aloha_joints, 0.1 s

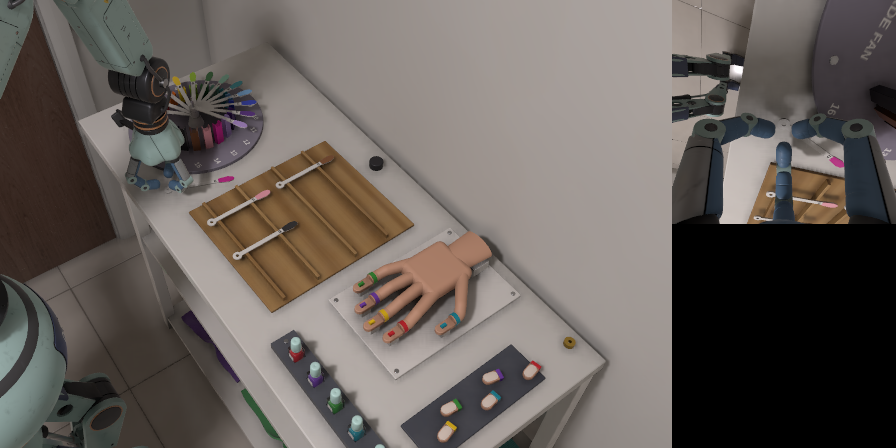R joints -25 34 121 -10 18 44, 355 176 818, 0 0 -100, 99 -17 0, 20, tips 0 -19 132, 16 9 132, -15 9 132. Torso joints 281. Base. Camera 78 -766 1829, 37 52 -77, 82 -57 0
[-0.432, 0.593, 2.112, -0.183, 0.323, 0.772, 0.14, 0.000, -0.019, 0.132, 0.016, 0.009, 0.132, -0.015, 0.009, 0.132, 0.281, 0.000, 0.000, 0.000]

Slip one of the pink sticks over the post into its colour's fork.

[-0.430, 0.608, 2.108, -0.189, 0.311, 0.777, 0.14, 0.000, -0.018, 0.133, 0.016, 0.009, 0.133, -0.016, 0.009, 0.133, 0.281, 0.000, 0.000, 0.000]
